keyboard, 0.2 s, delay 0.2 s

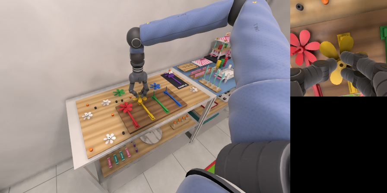R -42 519 608, 0 100 -1, 96 0 28, 5, tips 0 -14 177, 15 12 178, -15 15 178. Base. Head -28 41. Camera 659, 0 66 75, 100 0 0

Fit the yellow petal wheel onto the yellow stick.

> d1 f1 w1 x5
